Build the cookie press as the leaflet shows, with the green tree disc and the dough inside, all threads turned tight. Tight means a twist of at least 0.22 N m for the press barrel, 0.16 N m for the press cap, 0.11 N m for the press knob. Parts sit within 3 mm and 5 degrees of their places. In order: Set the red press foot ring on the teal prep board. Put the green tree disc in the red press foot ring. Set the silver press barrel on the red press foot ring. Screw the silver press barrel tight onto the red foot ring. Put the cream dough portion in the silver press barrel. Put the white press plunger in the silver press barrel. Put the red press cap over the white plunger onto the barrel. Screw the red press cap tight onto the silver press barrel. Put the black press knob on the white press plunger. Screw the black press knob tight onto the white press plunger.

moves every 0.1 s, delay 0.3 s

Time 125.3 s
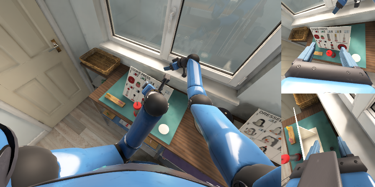C554 R554655427455571554577500564060e567612316 L516617342506565576574548454079e477646271

hold
R499502500 L500501500
R499506500e499506500 L500505500e500506500
R500510500e500511500 L500510499e500511500
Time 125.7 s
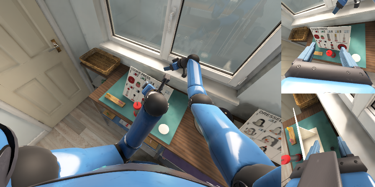C554 R554655428455571554577500564060e567612317 L516617343506564576574548454079e477646272

R500513500e500516500 L500514499e500515500
R500517500e500518500 L500517500e500518500
R500522500e500520500 L500521500e498521499
R500525500e500520500 L500525500e496522497
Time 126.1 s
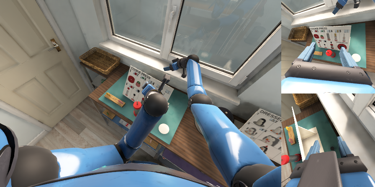C554 R554656428455571554577500564060e567613317 L516618342506564576574548454079e477647271

R500523500e500520500 L500524500e497522498
R500520499e500520500 L500520500e500520500
R500518499e500520500 L500518500e500520501
R500519500e500520500 L500519500e500520500
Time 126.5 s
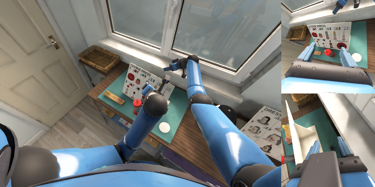C554 R554657428455571555577500564060e567613317 L515619342506565576574548454079e475648270

R500520500e500520500 L500520499e499521500
R500519500e500520500 L500519499e500520500
R500519500e500520500 L500519500e500520500
R500519500e500520500 L500519500e500520501
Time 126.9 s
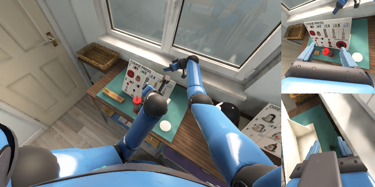C554 R554657428455571555577500564060e567613317 L516619342506564576574548454079e475648271

R500520500e500521500 L499520500e499520500
R500519499e500521500 L500519500e500520500
R500520499e500520500 L500520500e499520500
R500519500e500519500 L500519499e500520500
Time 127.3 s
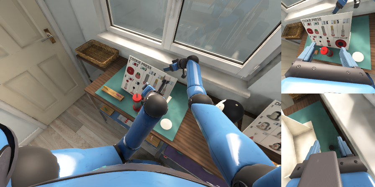C554 R554657428455571555577500564060e567613317 L516619342506564576574548454079e475648271

R500519500e500520500 L500520499e500520500
R500520500e500520500 L500520500e499520500
R500519500e500520500 L500519500e500520501
R500518500e500520500 L500518500e501520501
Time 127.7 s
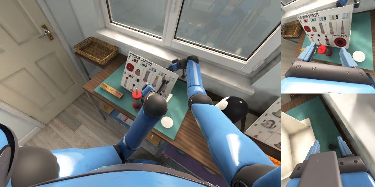C554 R554657428455571555577500564060e567613317 L515619342506564576574548454079e475648271

R500520500e500521500 L500520500e500520500
R500521500e500521500 L500521500e499521500
R499520500e500521500 L500520500e500521500
R499520499e500521500 L500520499e500520500
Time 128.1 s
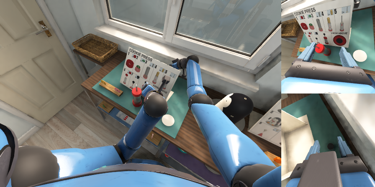C554 R554657428455571555577500564060e567613317 L516619342506564576574548454079e475648271

R500519499e500521500 L500519499e500520500
R500518500e500520500 L500518500e501520501
R500516500e500520500 L500516500e503519502
R500512500e500519500 L500512500e504516503
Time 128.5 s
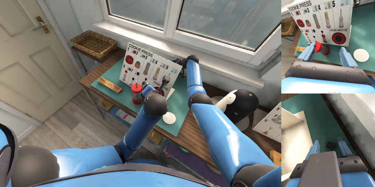C554 R554657427455571554577500564060e567613317 L516619342506565576574548454079e475648271

R500508500e500512500 L500508500e502510502
hold
L499501499
hold
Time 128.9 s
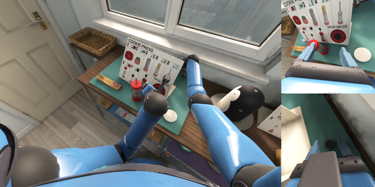C554 R554655427455571554577500564060e567613317 L516617342506564576574548454079e477646272

hold
hold
R499510501
R499518502
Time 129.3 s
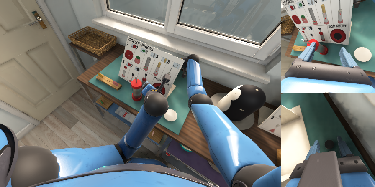C554 R554655428455571555577500564060e567612317 L515617342506564576574548454079e477646272

R499519502
R500517501500500499500
R500510500
hold
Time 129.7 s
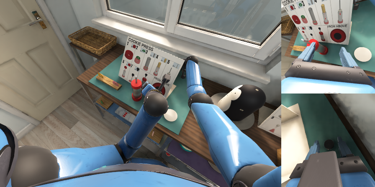C554 R554660428455571554577500564060e567610318 L515617342506565576574548454079e477646271

R500500499
hold
R500500500500500500460
R500500500500500500460
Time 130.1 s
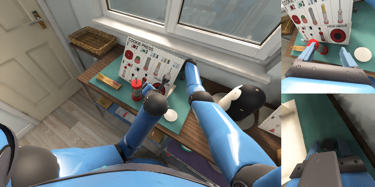C554 R554664428455571554577500564060e567609319 L515618342506565576574548454079e477646271

R500500500500500500460
R500500499500500500460
R500499500500500500461
hold
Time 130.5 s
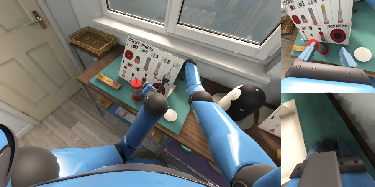C554 R554664428455571554577500564046e567609319 L515618342506565576574548454079e477646271

R500498500
R499493499
R500488499
R500491500
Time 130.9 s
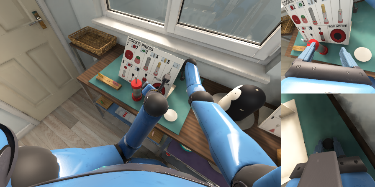C554 R554664428455571554577500564034e567609319 L515618342506565576574548454079e477646271

R500497500
hold
hold
hold
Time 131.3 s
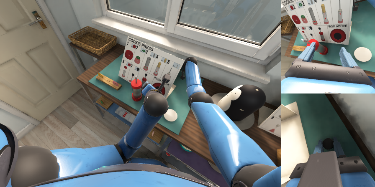C554 R553661428455571554577500564034e567610318 L515618342506564576574548454079e477646272

hold
R500497500 L500497500
R500493500e500494500 L500493500e500494500
R500488500e500488500 L500488500e499488499
R500483499e500483500 L500484499e498484499
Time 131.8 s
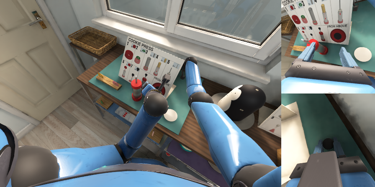C554 R553660428455571554577500564034e567610318 L516617342506565576574548454079e477646272

R500480499e500481500 L500481499e499481499
R500477499e500480500 L500477499e501479501
R500473500e500481499 L500473500e504477503
R500476500e500480500 L500476500e502478502
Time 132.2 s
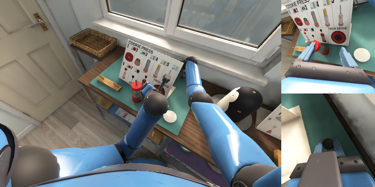C554 R554660428455571554577500564034e567610318 L516617342506564576574548454079e477646272

R500479500e500480500 L500478500e501479501
R499481500e500481500 L500480500e499481500
R500480499e500481500 L500480500e499481500
R500479499e500480500 L500480500e500480500
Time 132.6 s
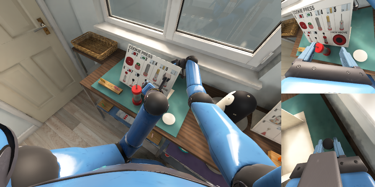C554 R554659428455571554577500564034e567611318 L515616342506565576574548454079e478645273

R500480500e500479500 L500480499e499480499
R500480500e500479500 L500479499e499480500
R500480500e500480500 L500480500e499480499
R500479500e500480500 L500480500e499480500
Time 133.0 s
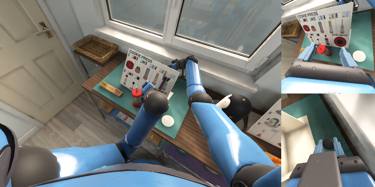C554 R554659428455571554577500564034e567611318 L516616342506565576574548454079e478645272

R500478500e500480500 L499479500e500480500
R500480499e500480500 L500479500e500480500
R500480499e500480500 L500480500e499480500
R500480500e500480500 L500480499e499480500
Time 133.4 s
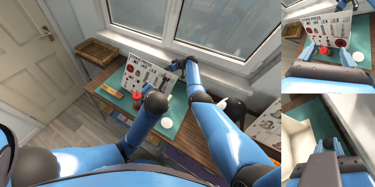C554 R554659428455571554577500564034e567611318 L515616342506565576574548454079e478645273

R500479500e500480500 L500480499e500480500
R499480500e500480500 L500480500e499481500
R499480500e500480500 L500479500e500480500
R500480500e500480500 L500480500e499480500
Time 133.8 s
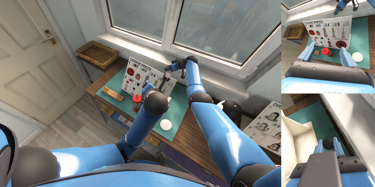C554 R554659428455571554577500564034e567611318 L516616342506565576574548454079e478645272

R500480499e500480500 L500480500e499480500
R500479499e500480500 L500480499e499480499
R500480500e500479500 L500480499e498480499
R500483500e500478501 L500483500e496481498
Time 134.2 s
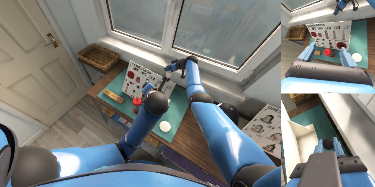C554 R553659428455571554577500564034e567611318 L516616342506565576574548454079e478645272

R500487500e500482500 L499488500e495485497
R500492500e500490500 L499493500e497491498
L500496500
hold
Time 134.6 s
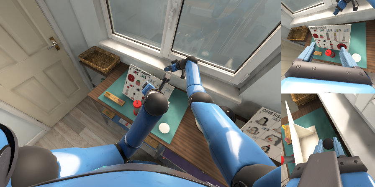C554 R553661428455571554577500564034e567610318 L515617342506564576574548454079e477646272

hold
hold
hold
L498502499502510511511
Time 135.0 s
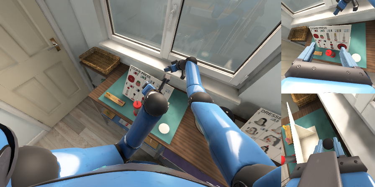C554 R553661428455571554577500564034e567610318 L516617342506565576574548454079e477646272

L496505500505521524500
L493511501506528534500
L491517501507532540500
L489521502508533542500
